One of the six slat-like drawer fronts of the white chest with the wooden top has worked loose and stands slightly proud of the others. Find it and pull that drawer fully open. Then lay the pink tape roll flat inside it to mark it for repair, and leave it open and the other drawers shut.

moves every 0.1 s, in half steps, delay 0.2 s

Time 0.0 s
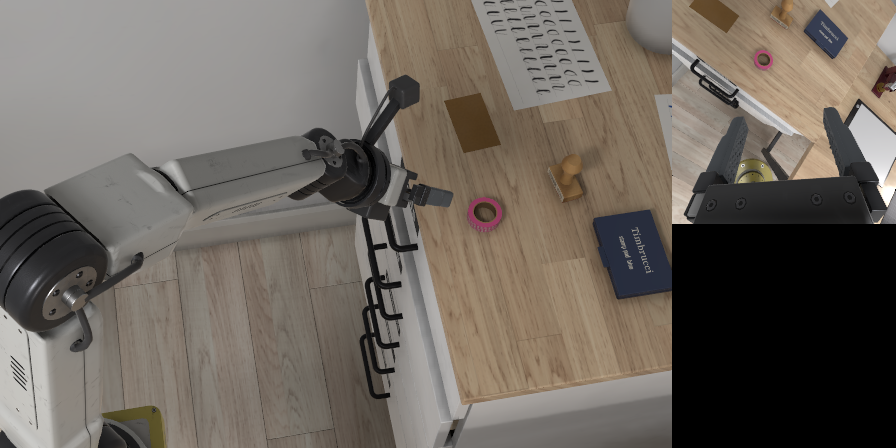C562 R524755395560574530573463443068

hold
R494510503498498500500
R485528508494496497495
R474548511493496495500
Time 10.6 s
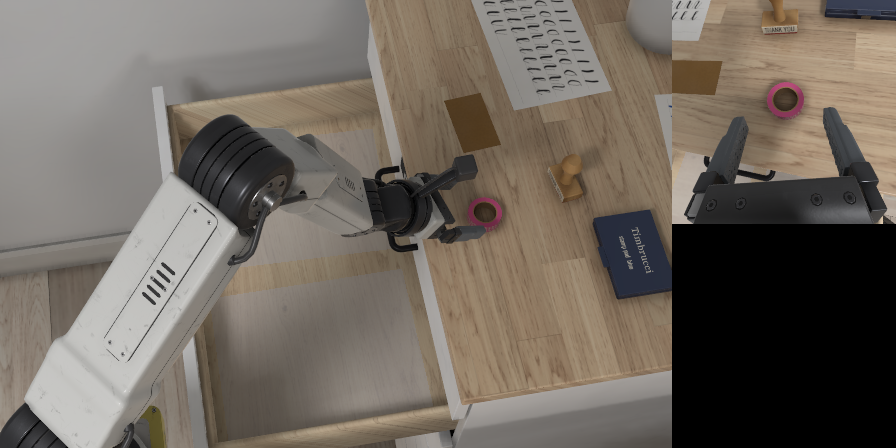C562 R544800414572560534543500409068

R521526511
R531540514
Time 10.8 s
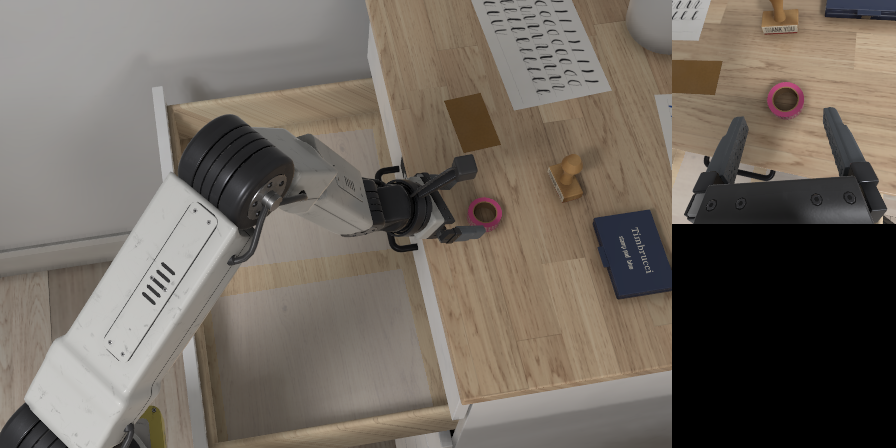C562 R544801414572560534543500410068

R534544516
R532538514
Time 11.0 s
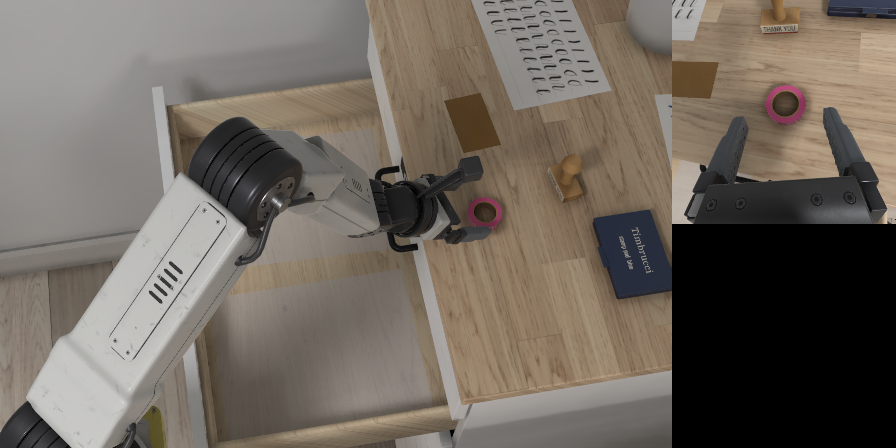C562 R547804415572560534543500410068

R525526511
R513514506
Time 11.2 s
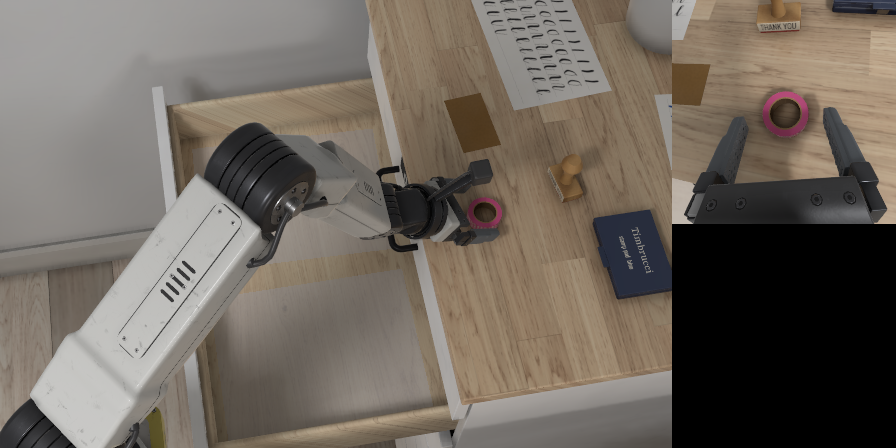C562 R551809417572560534543500410068

hold
hold
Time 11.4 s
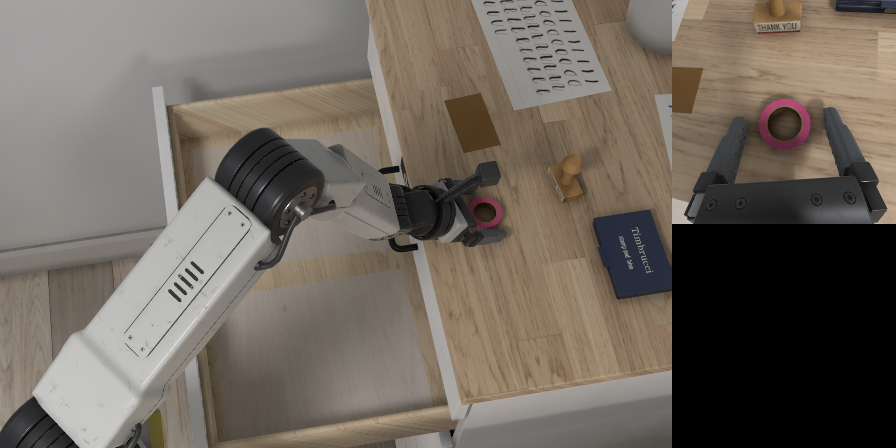C562 R553811418572560534543500409068

R498500500500500500460
R500500500500500500460
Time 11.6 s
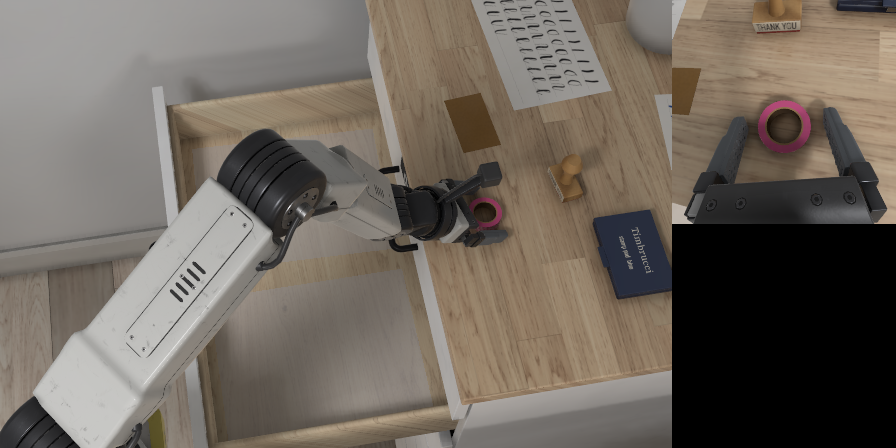C562 R553811418572560534543500409068

R500498502500500500460
R500500500500500500460
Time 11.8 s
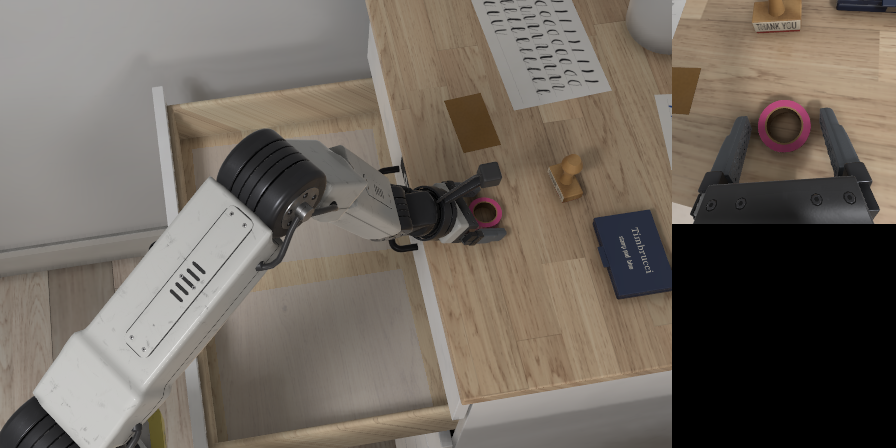C562 R553811418572560534543500409051

R498496500500500500490
R492480499500500500490
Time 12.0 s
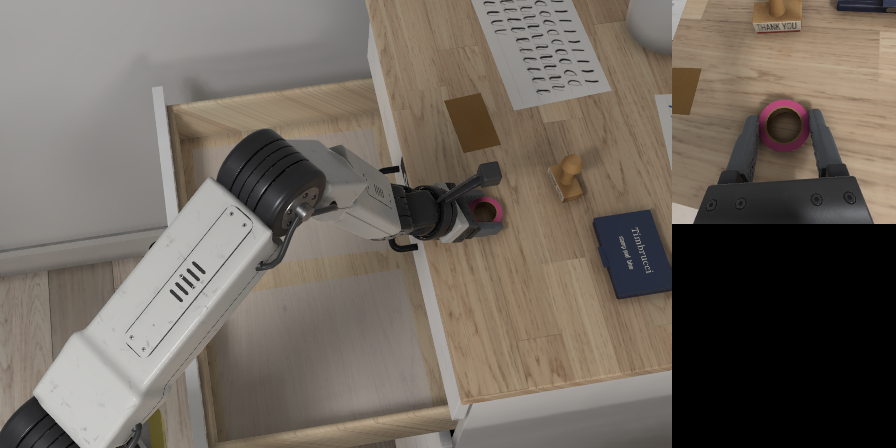C562 R553811418572560534543500409042

R488460499500500500490
R484452496
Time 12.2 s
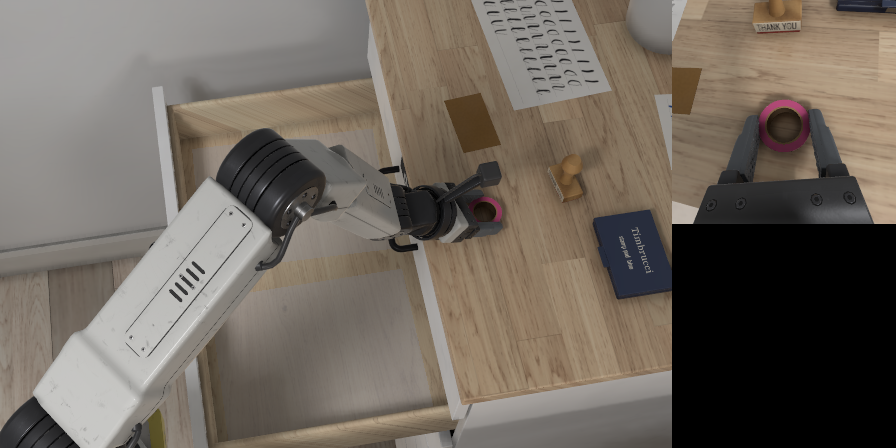C562 R553811418572560534543500409042

R484454496
R490472499
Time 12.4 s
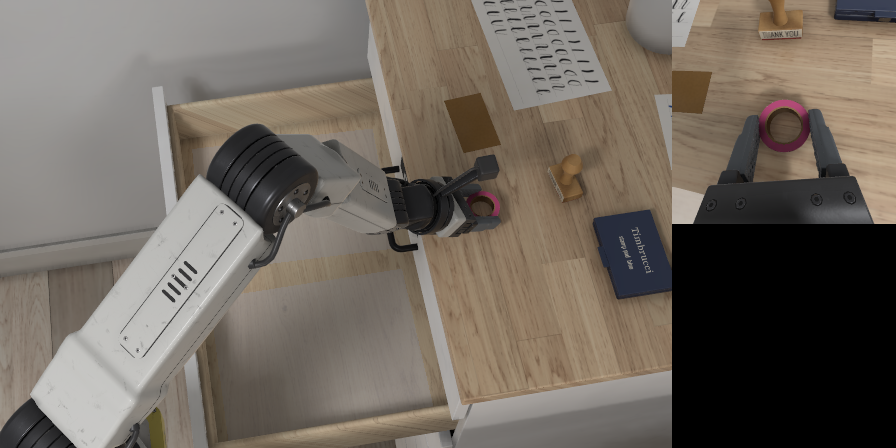C562 R551806418572560534542500409042

hold
hold
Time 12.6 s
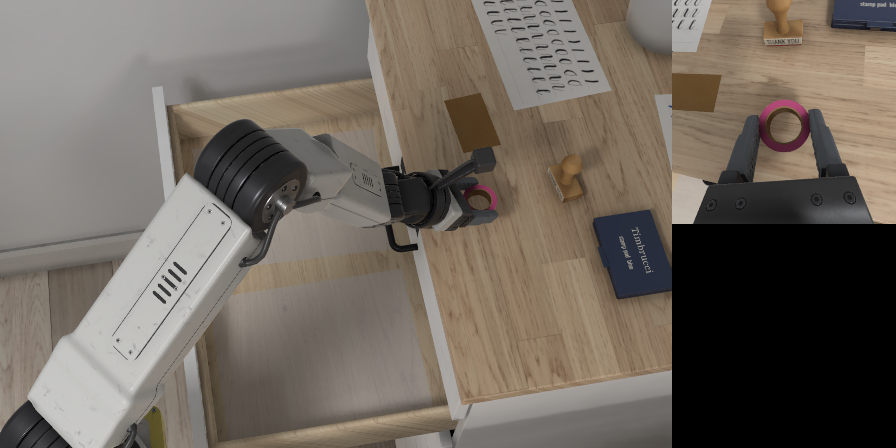C562 R550801417572560534542500409042

R500500500
R498498500
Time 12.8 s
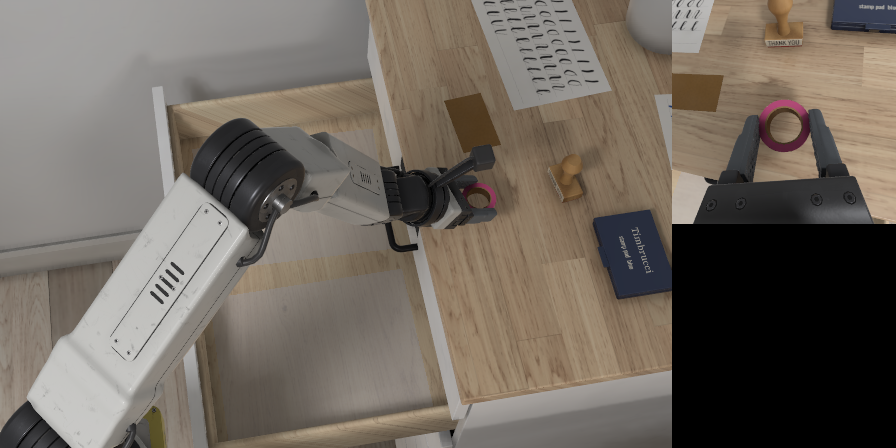C562 R549801417572560534543500410042

R481498504
R459498507500498500500
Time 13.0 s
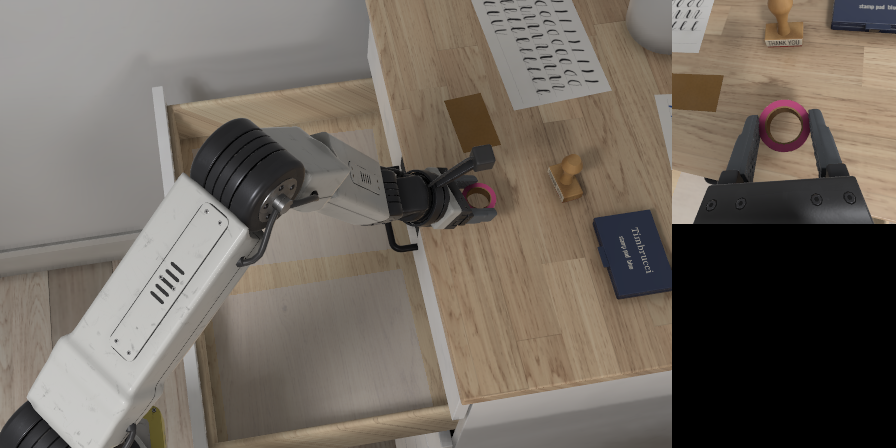C562 R549801417572560534543500409042

R430498509500496500500
R412498513500494500500
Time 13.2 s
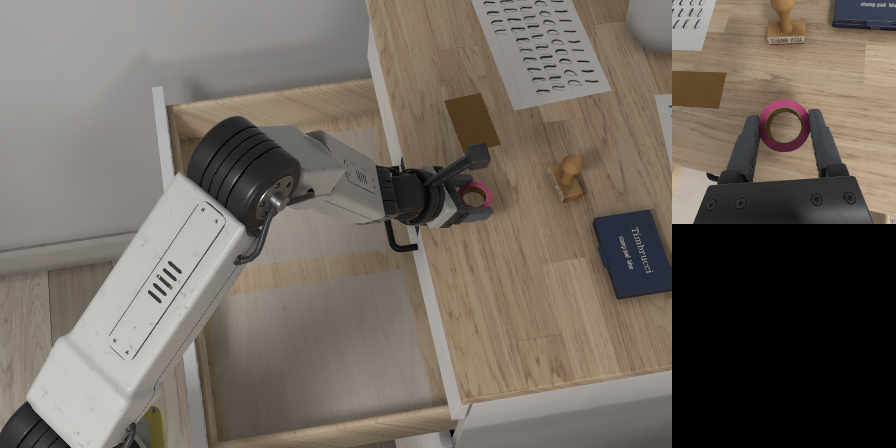C562 R547801418572560534543500410042

R397500515500492500500
R393506515500492500500
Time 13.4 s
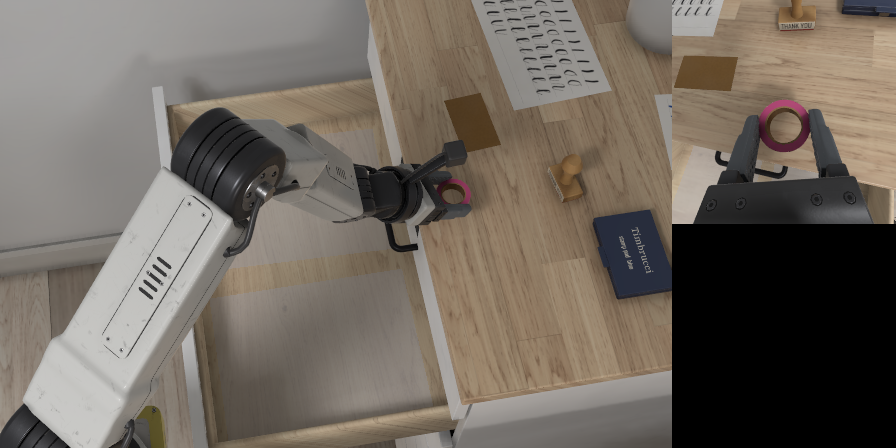C562 R539800419572560535544500410042

R393518517500492500500
R399534518500492500500
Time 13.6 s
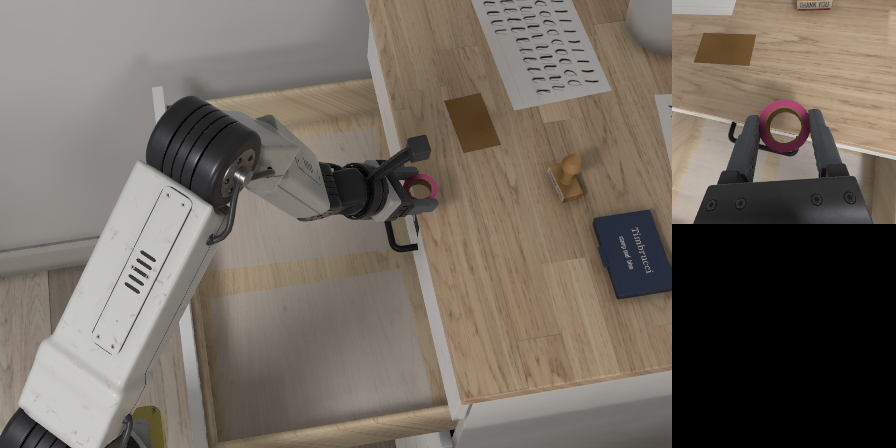C562 R527800421571560538547500412042

R409556517500492500500
R424574515500492500500
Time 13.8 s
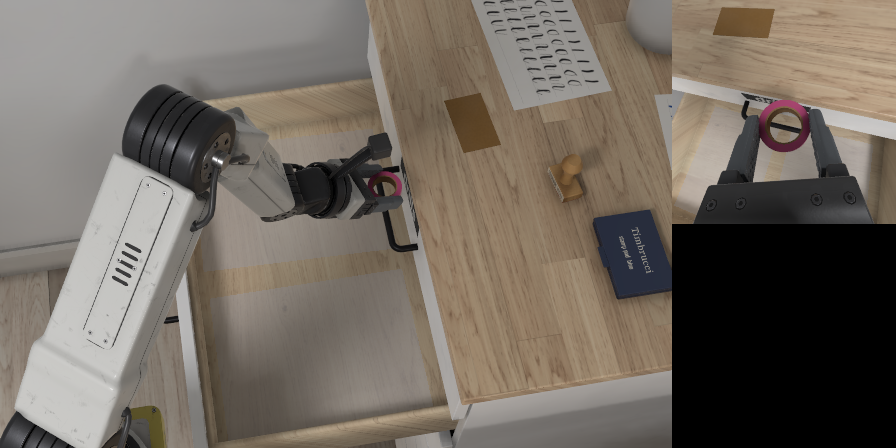C562 R516803423570560540549500413042

R442588513500492500500
R460598513500494500500
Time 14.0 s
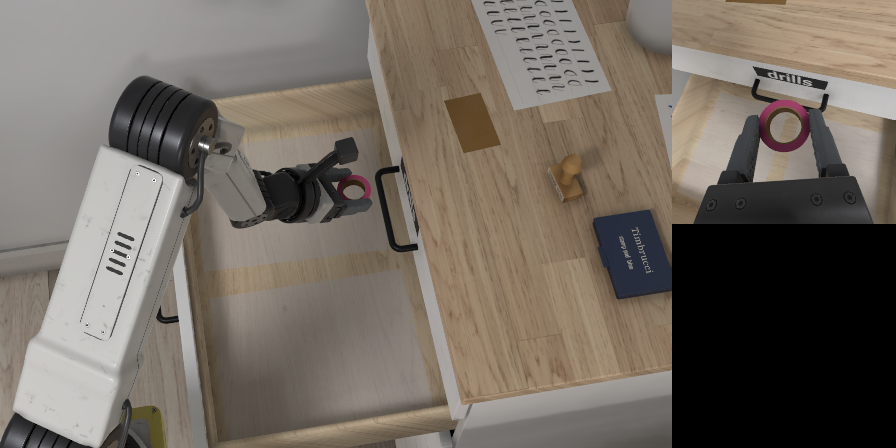C562 R507809424569560542552500414042

R476606511500494500500
R489610509500494500500
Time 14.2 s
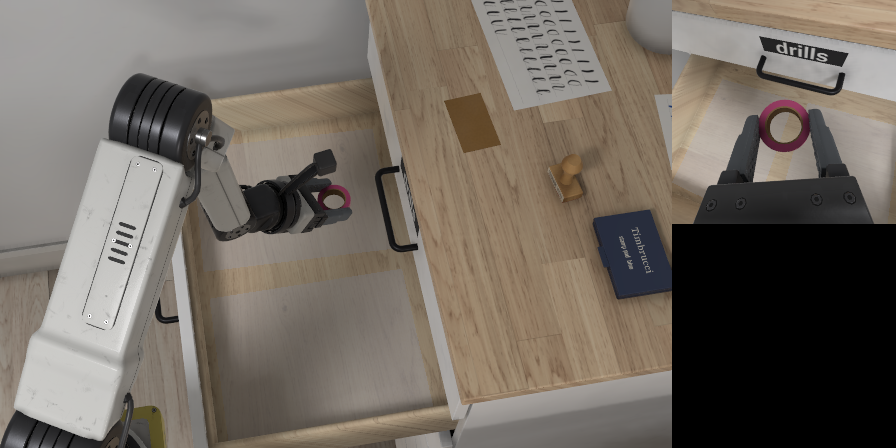C562 R502819426567560543554500416042

R497610506
R499608506500496500500
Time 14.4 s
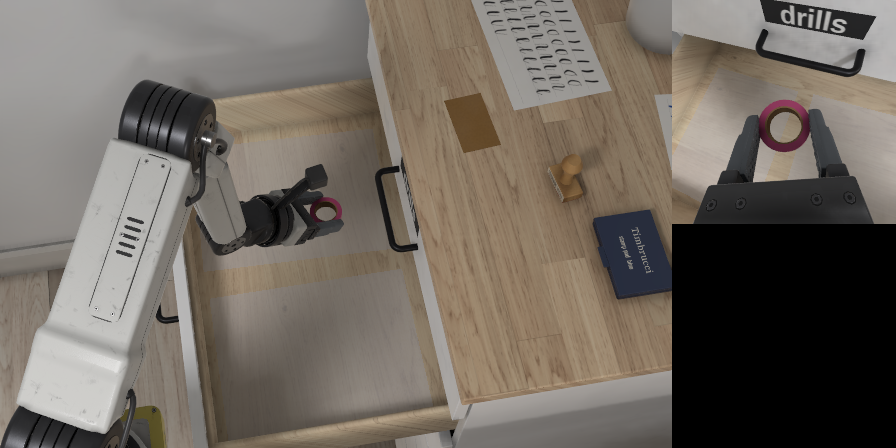C562 R500831427567560545556500417042

R501610506500496500500
R501608506500496500500
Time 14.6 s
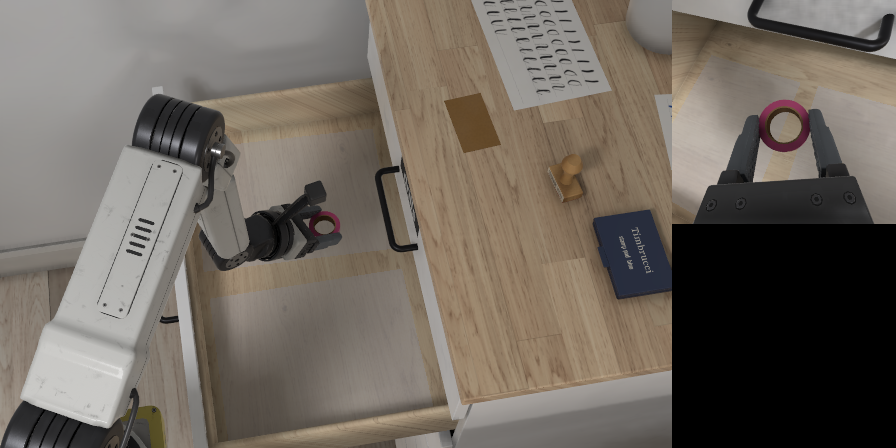C562 R499842427566560545557500418042

R500600504500496500500
R500588504500496502500
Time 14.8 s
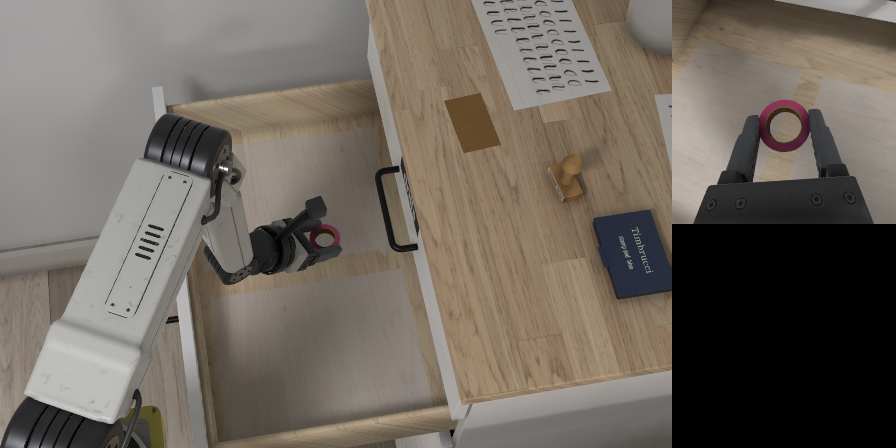C562 R500854428566560546558500419042

R500568504
R500550502500498500500
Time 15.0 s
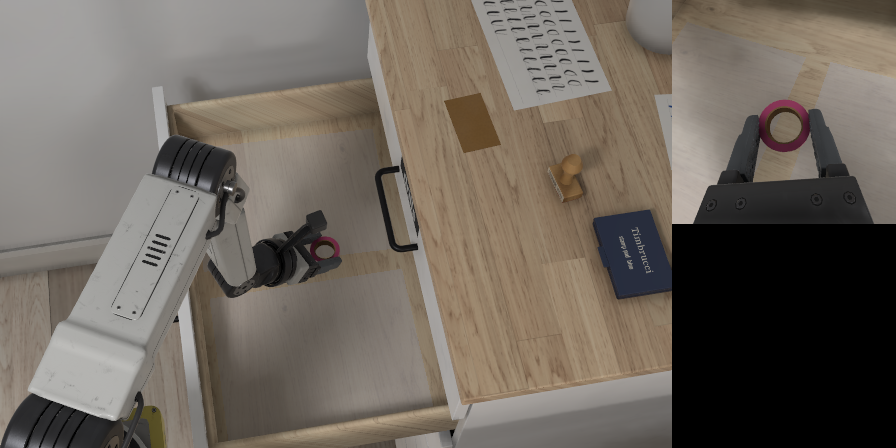C562 R500864429565560547559500419042

R500536500
R500530500
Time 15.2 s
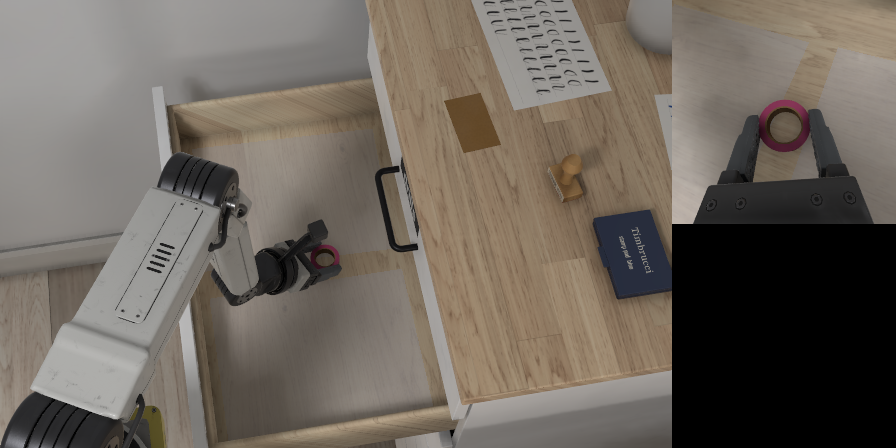C562 R500871429564560548560500420042

R500518500
hold
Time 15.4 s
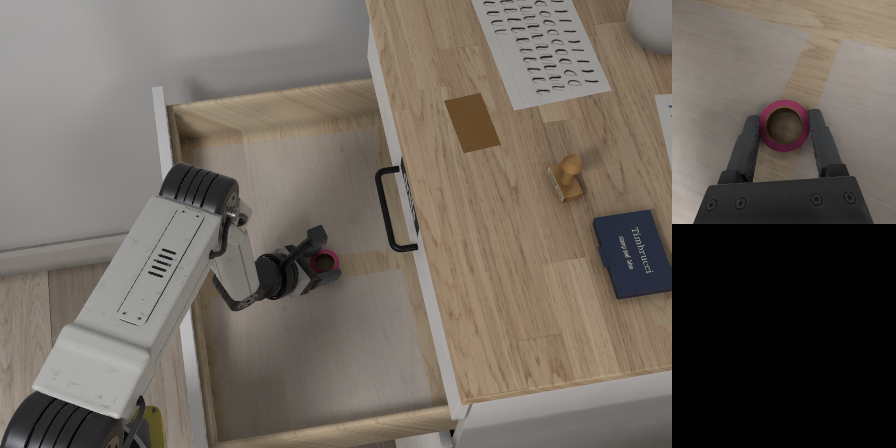C562 R500875429564560548560500420042

hold
R498502500500500502518
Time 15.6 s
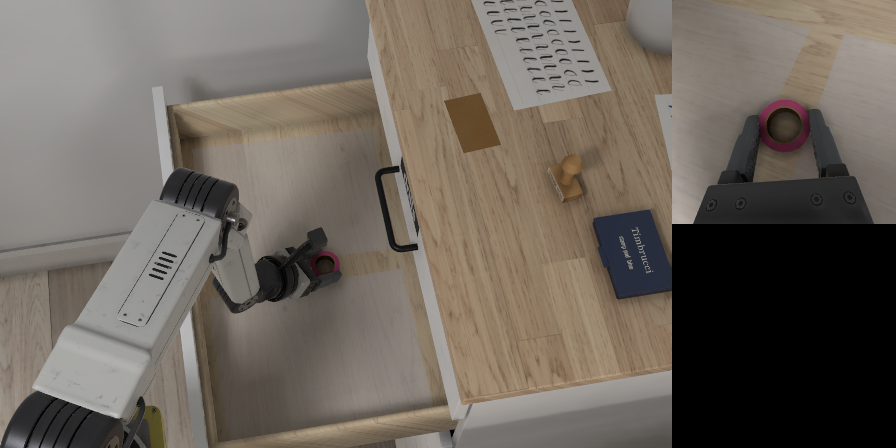C562 R500876429564559548560500420042

hold
hold
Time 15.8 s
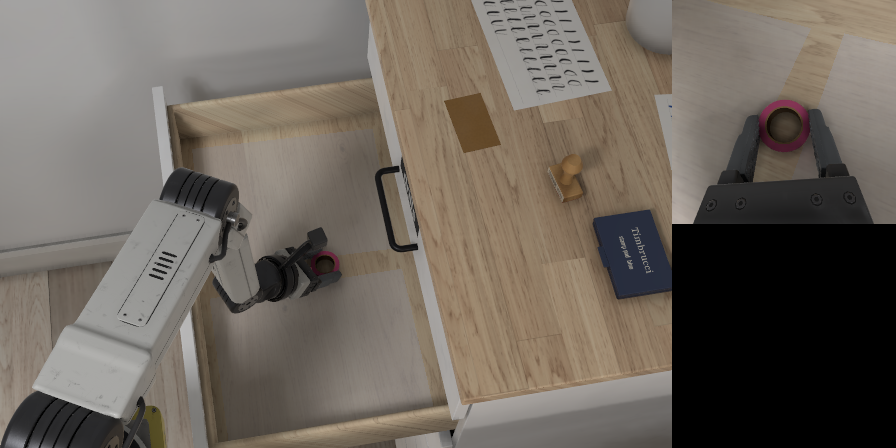C562 R500876429564559548560500420042

hold
R496490498500500500503
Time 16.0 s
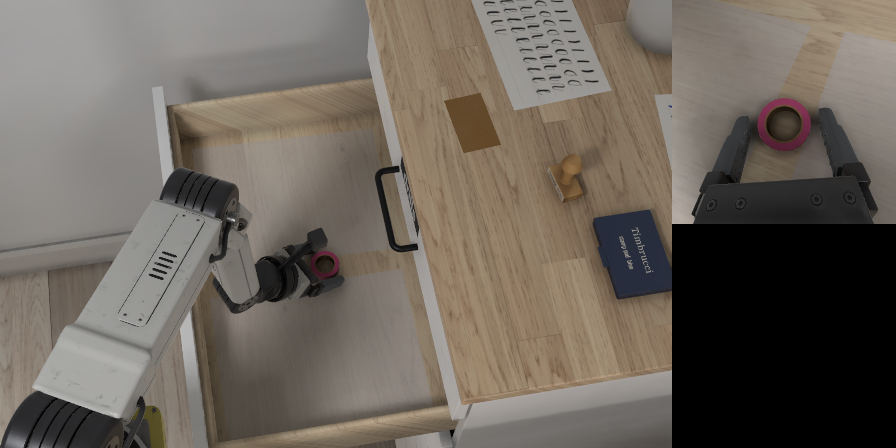C562 R499876429564560548560500420060

R491474493
R483454488500500500504
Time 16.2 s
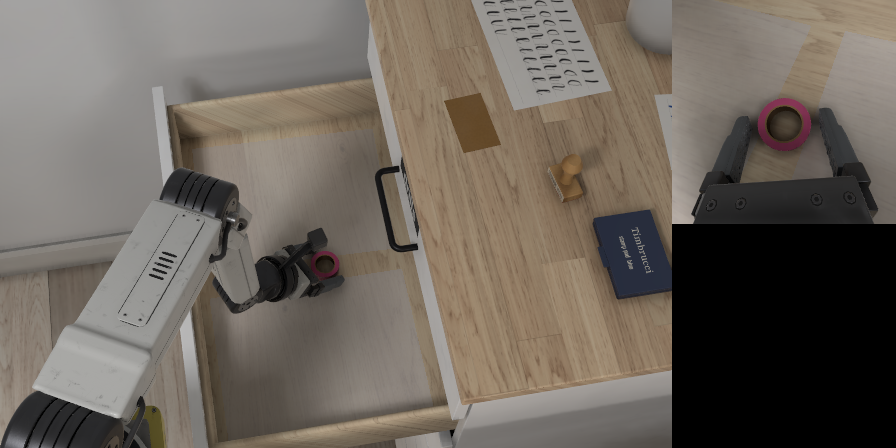C562 R499876429564560548560500420063

R476434481
R470418478
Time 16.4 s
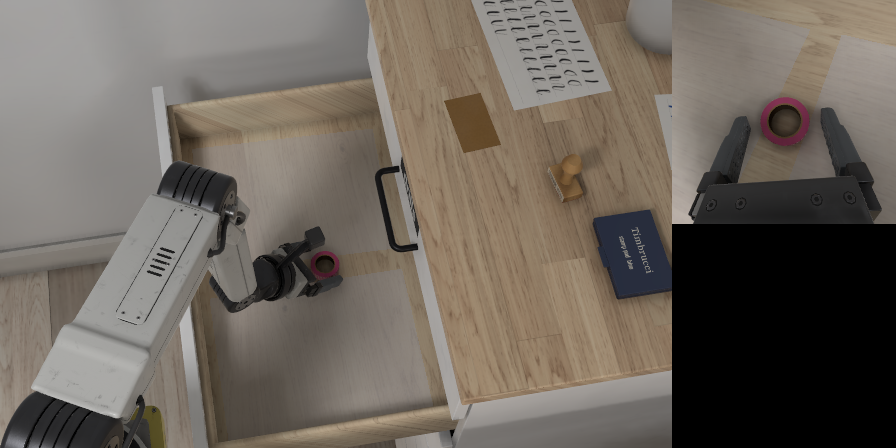C562 R498873428564560548560500420067

R467408476
R467404476
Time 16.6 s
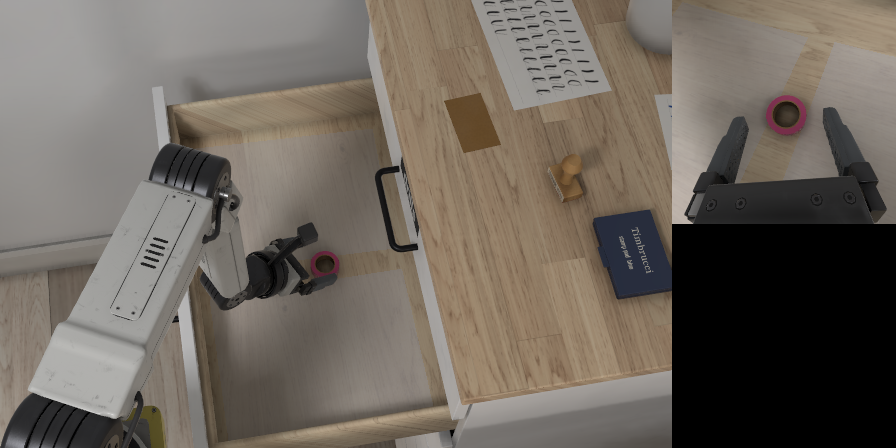C562 R495865426564560548560500420067

R467402474
R470414478
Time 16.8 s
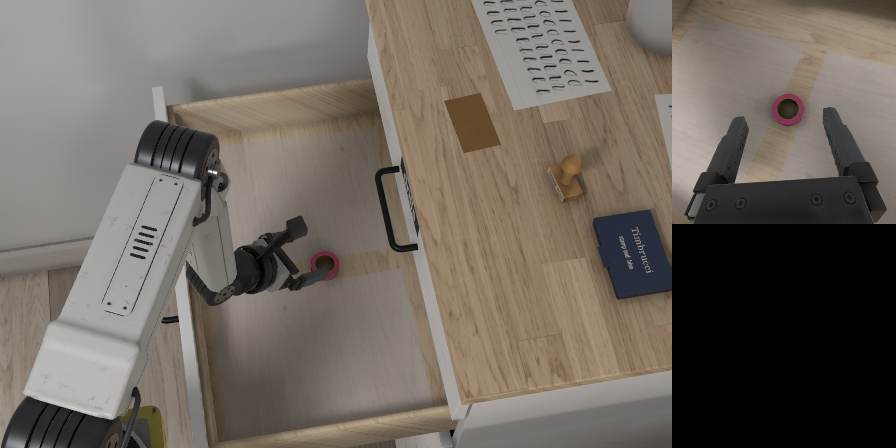C562 R492855423564560548560500420067

R478432483
R485456490
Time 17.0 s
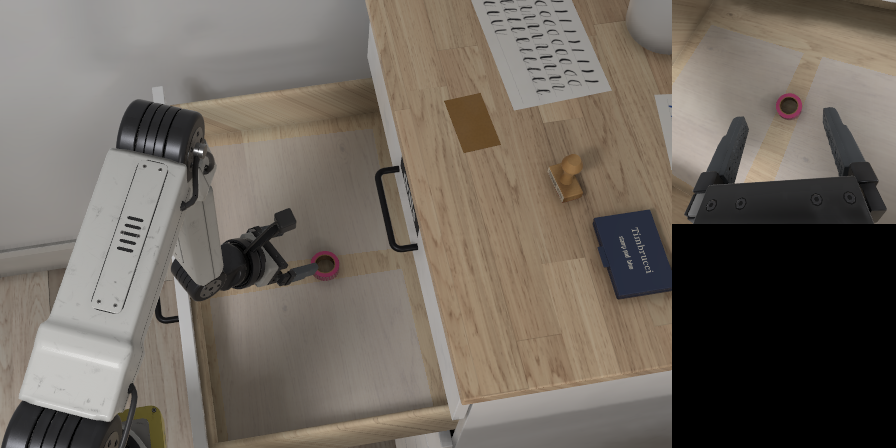C562 R488845420564560548560500420067

R495480495
hold
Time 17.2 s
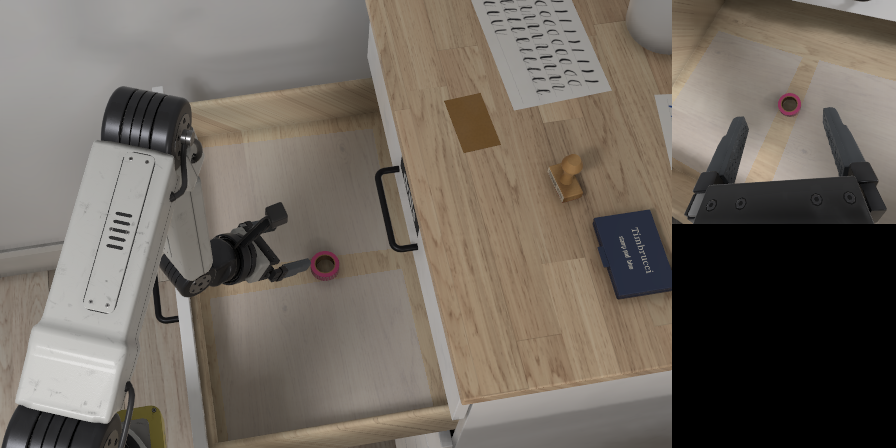C562 R486838419564560548560500420067

hold
hold
